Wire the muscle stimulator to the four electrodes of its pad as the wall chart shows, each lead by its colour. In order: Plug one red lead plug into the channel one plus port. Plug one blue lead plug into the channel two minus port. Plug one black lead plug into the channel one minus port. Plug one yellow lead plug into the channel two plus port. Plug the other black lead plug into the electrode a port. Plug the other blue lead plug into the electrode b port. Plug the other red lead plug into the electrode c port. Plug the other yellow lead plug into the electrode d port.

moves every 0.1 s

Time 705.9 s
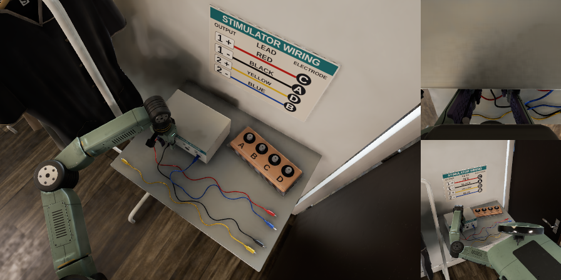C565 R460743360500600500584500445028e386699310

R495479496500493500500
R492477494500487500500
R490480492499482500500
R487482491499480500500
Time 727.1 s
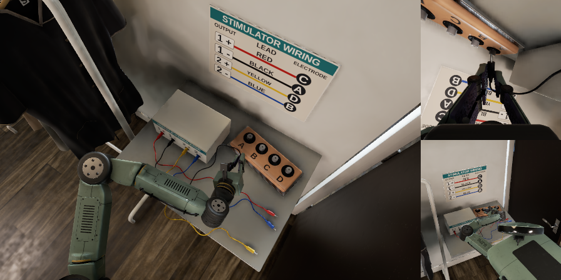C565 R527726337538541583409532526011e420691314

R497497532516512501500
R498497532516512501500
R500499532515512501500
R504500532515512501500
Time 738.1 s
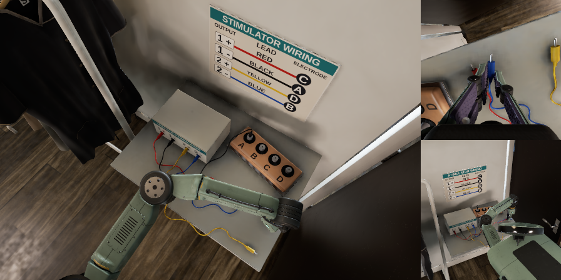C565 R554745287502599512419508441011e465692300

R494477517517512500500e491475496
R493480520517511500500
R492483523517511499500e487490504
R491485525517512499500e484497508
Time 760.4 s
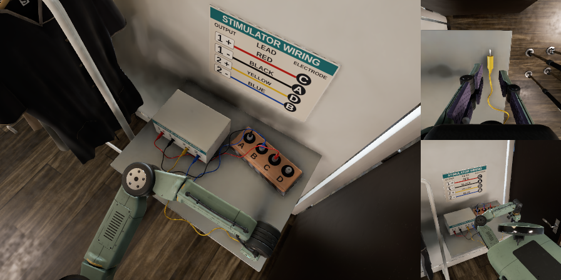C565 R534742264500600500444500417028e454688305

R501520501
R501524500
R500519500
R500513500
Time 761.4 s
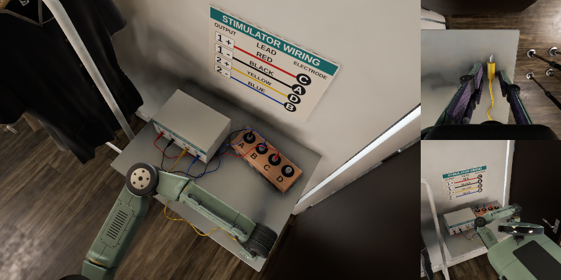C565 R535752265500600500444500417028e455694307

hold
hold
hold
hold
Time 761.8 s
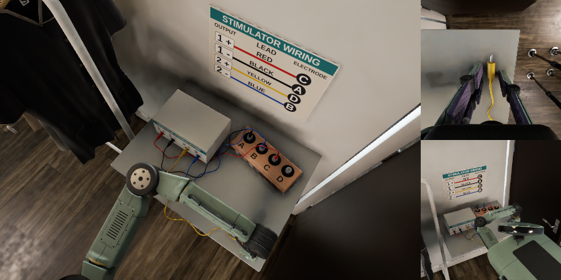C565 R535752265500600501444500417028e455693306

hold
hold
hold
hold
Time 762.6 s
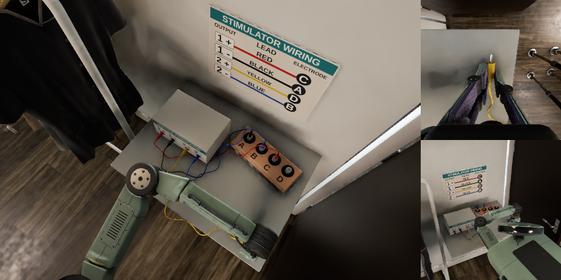C565 R535751265500600501443501418011e455692306

R502477505509507500500
R504476509513510501500
R505478513515512502500
R506480514516512502500
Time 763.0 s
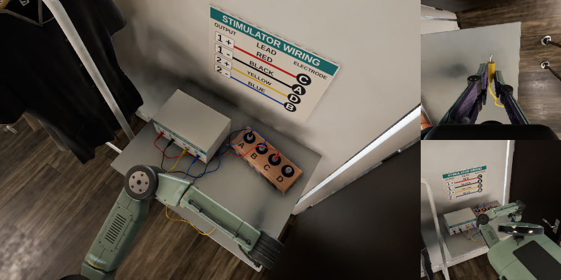C565 R536742268500598517433513427011e457684302

R507481517516512501500
R508483519516512501500e505489491
R509486521516512501500e506498495
R510488522516512501500
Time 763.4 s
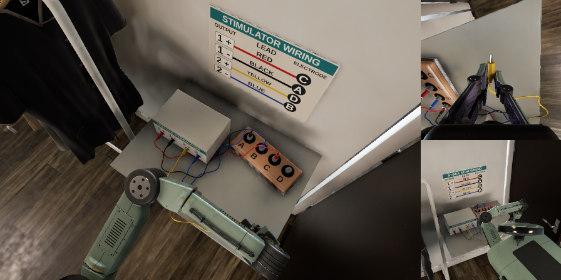C565 R539735276503592539421526444011e460680298

R510490522515511501500
R510490523516512501500
R510492523516512501500e500498499
R511493523516512501500e500504503
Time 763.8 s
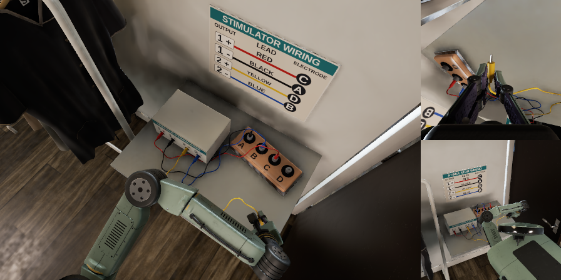C565 R543731285509582557413534465011e460678297

R511494523515512501500e498503503
R511494524515512501500e496498501
R511495524516512501500e495501504
R511495523516512501500e496508507
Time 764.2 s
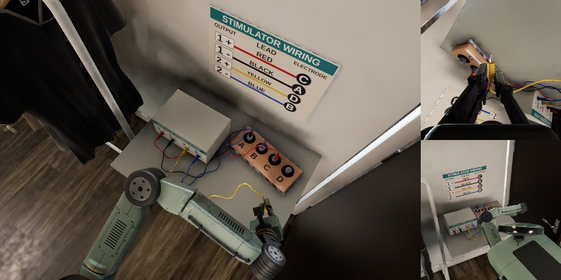C565 R548728295518568571408537488011e459679298

R511496523516512501500e495513510
R511496523515512501500e493513510
R512496523515512501500e492507508
R513496522515512501500e491507508
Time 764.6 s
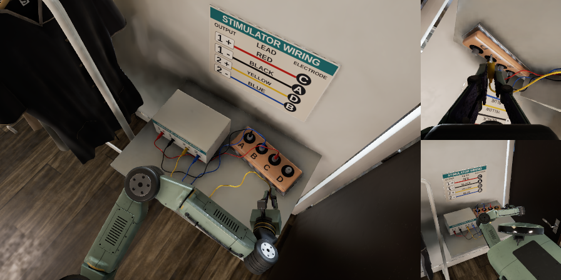C565 R553727305530552580407535512011e457683301

R513496522516512500500e491511510
R513498522516513500500e490516512
R514498522516513501500e489516512
R514499521515512501500e489510509
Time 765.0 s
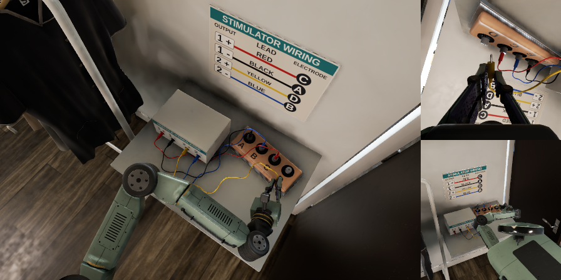C565 R558725314544534583411529535011e453688305

R516501520515512501500
R517502519515512501500
R517504518515512501500
R517506517515512501500
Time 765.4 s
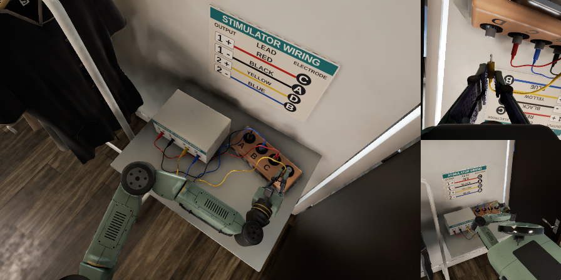C565 R565726322557517580418517554011e450690307

R518508517515513501500
R518508515515512501500
R515508514512510501500
R512507511508507500500
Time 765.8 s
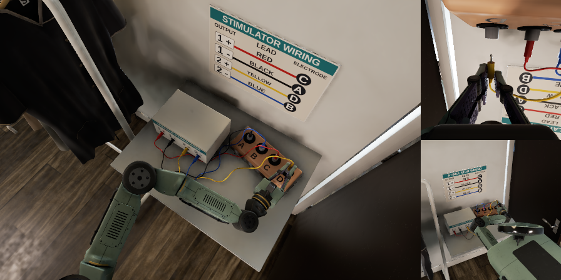C565 R572729328569503572428503569011e450693309

R507505507504504500500
hold
hold
R500500500500500500500
hold
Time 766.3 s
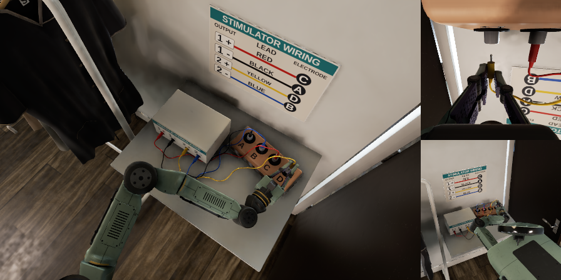C565 R574730330572500570430500572011e449695309

R500503501
R500507500e503501499
R500509500
R501508500
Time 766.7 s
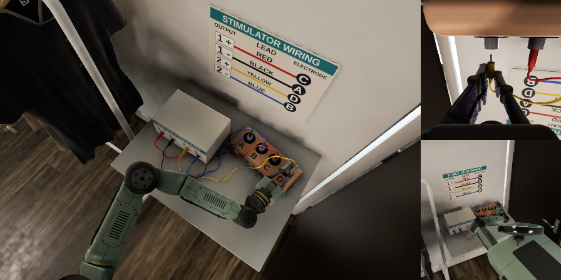C565 R574733330572500570430500572011e450695309

R500507501
R500508500
R500509500
R500512500
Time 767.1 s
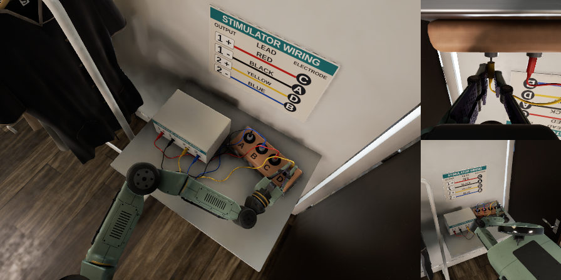C565 R574735330571499570430500571011e451698309

R500515500
R500517500
R500516500
hold
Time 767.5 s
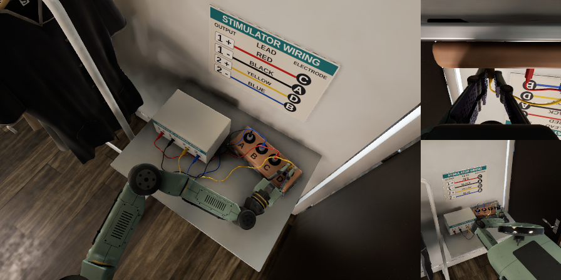C565 R574738330571497570430500571011e452701310

R500507500
R500503500
R500500500
R500499500
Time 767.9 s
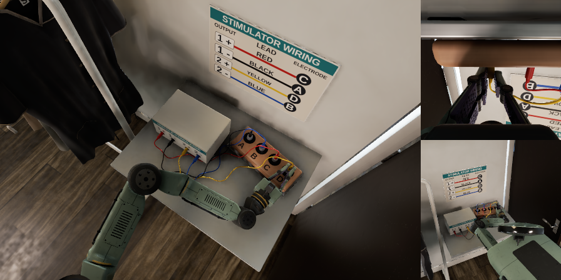C565 R574738330572499570430500572011e451700310

R500498500
hold
hold
R500498499500500500525
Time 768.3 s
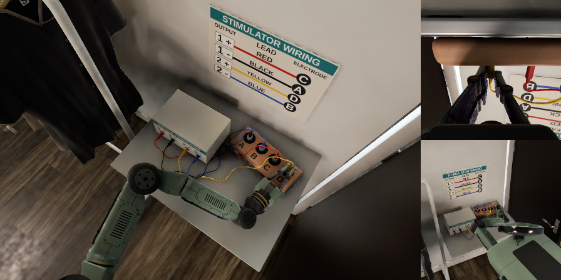C565 R574738330572500570430500572011e451699310

hold
hold
hold
hold
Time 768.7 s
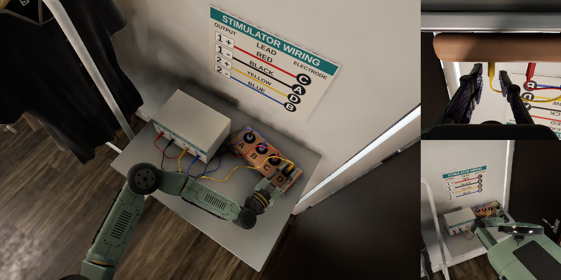C565 R574737330572500570430500572033e451699309

hold
R495499496
R486495487
R477486478e486482501
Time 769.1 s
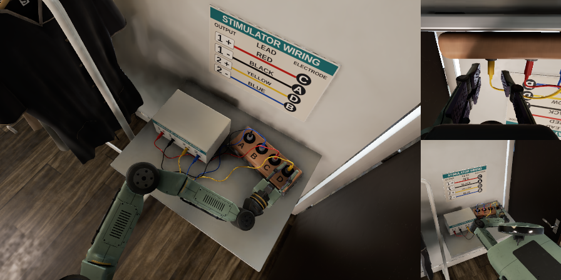C565 R571737328572500570430500572036e449698310

R471474472e482476500
R472464473e476486504
R476456477e472497508
R482455483e476496506
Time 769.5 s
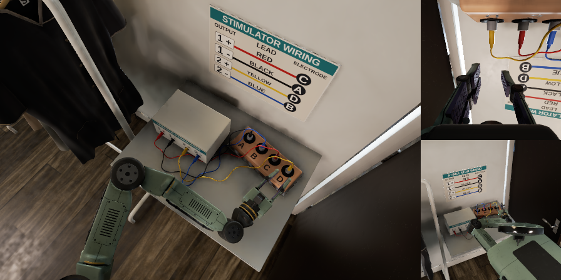C565 R560723317572500570430500572036e440692311

R488460488e484498504
R493472493e490504504
R497487497e495506503
hold
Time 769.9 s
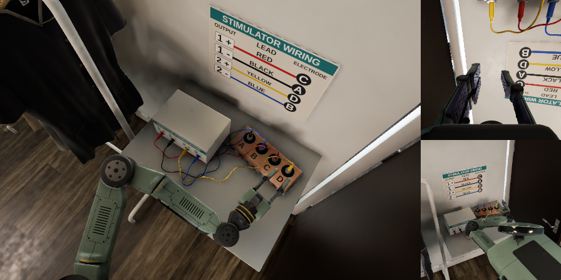C565 R557711314572501570430500572036e435692313

R500500500
hold
hold
hold
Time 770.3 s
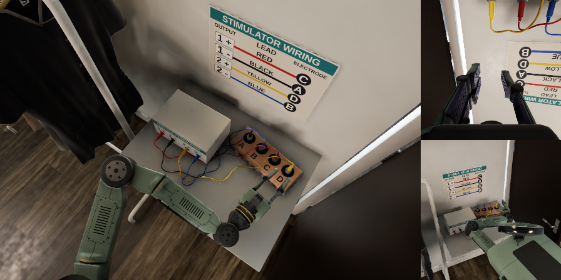C565 R557711314572500570430500572036e435692313

hold
hold
hold
hold
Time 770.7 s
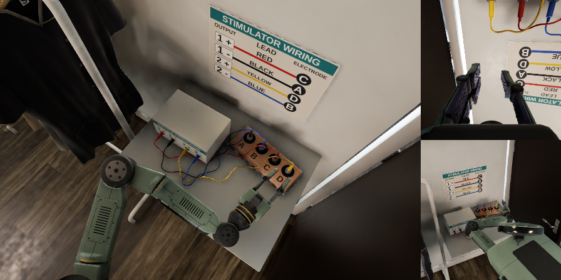C565 R557711314572500570430500572036e435692313

done
